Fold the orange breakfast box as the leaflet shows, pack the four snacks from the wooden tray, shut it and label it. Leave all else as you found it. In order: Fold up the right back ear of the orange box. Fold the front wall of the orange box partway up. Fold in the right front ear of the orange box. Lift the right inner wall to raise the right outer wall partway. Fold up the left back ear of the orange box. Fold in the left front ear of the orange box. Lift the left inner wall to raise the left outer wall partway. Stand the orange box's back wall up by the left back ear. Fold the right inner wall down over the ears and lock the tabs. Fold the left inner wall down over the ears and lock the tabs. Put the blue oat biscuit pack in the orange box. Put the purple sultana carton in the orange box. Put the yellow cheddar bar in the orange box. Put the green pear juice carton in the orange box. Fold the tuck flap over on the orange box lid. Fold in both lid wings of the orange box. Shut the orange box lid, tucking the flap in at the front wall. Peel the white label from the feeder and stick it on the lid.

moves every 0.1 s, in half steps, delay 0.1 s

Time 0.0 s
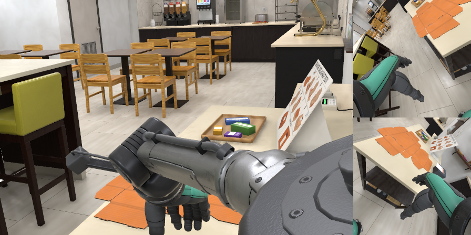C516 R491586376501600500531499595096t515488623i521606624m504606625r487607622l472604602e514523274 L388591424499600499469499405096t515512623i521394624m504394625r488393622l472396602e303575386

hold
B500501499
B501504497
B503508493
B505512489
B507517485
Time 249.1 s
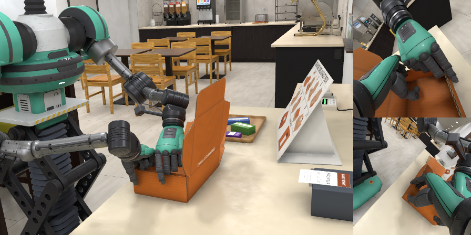C516 R465611486502598520523480595023t515537624i523592628m505559626r490542559l478540554e381572462 L485609482498600491519509598039t515491615i515416616m506457574r490460566l478460559e464569587

R498520500t499503500 L502518502
R496524497t499504499 L502522502
R496528497t499505499r500500501 L501526504m499501502
R496534499 L501530504
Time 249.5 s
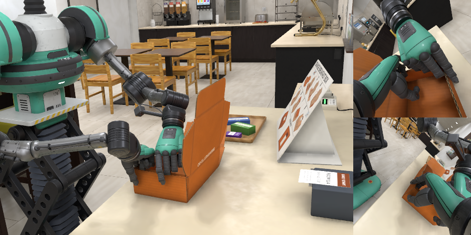C516 R465611486504598520523480595023t515538624i523592628m505559626r490543558l478540554e381572462 L485610481499599490519510598039t515491615i515416616m506456572r490460566l478460559e463569587

R496538499t499503499 L501536504
R494542497 L501540504m500501503
R494544497 L501542506m500500504
R494548497 L501546506
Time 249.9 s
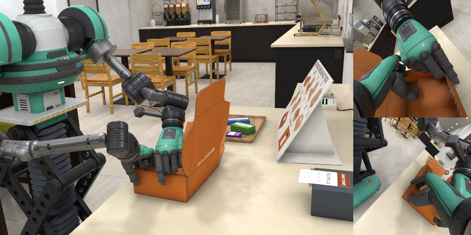C516 R465611486505598519522480595023t515538624i523592628m505559625r490544557l478540554e380572462 L485610481499599488519512598039t515491615i515416616m506457571r490460566l478460559e463570587

R492550497 L503548507m500500505
R493550495
Rt499502500i499503500 L503548507m500500506
Lm500500507
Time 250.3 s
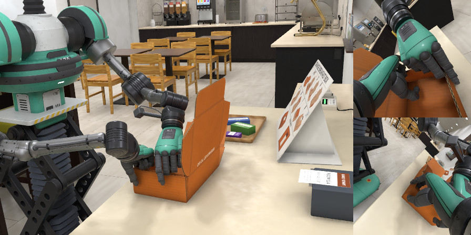C516 R465612486506598519522480596023t515537624i523592628m505558625r490544557l478540554e380572462 L484610481500599487519513597039t515491615i515416616m506457571r490460566l478460559e463570587

hold
Rt499503499i500499500r500499502
Lm500500508
hold
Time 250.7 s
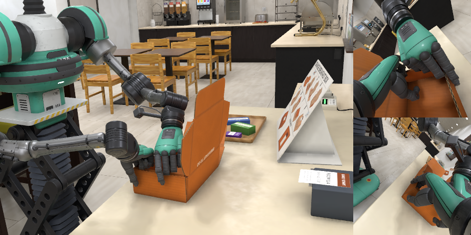C516 R465612486507598519522480596024t515536625i523593628m505558625r490544556l478540554e380572462 L484610481500599487519513597039t515491615i515416616m506456571r490460566l478460559e463570587

Rt500500499i501504498m501495500r500497510l501499506
Lm500500508
Rt500499500i501503498m501500500 Lm500500509
R493550493t500498500i500498499l500500501
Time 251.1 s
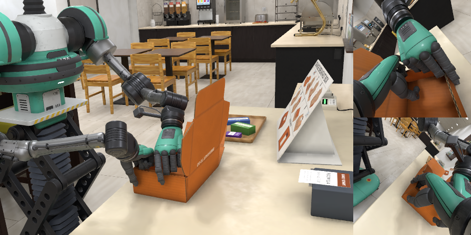C516 R465612486507598519522480595026t515536624i524596626m506557627r490542557l479539559e380572462 L484610481500599487519513597039t515491615i515416616m506457572r490460566l478460559e463570587

Ri500496500 Lm500500509
Ri500495500
Rt500498500i500495500
Ri500495500
